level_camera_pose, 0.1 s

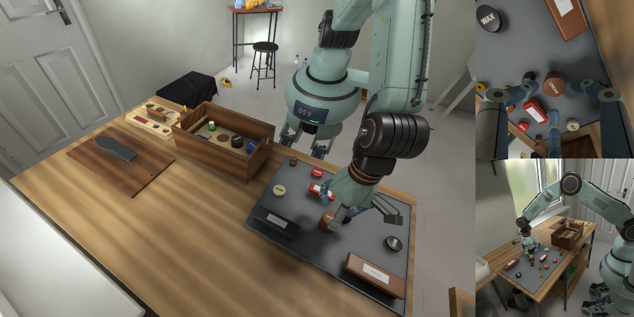R 251 476 270, -1 100 0, -100 -1 5, 58, tips 0 -37 146, 32 18 146, -32 18 147. Base. Camera 561, 1 72 69, 100 -1 0
R563619317499600500400499505058t500500500i500500500m500500500 B500500500

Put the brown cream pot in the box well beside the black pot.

R563620318499600500400499505059t500499500
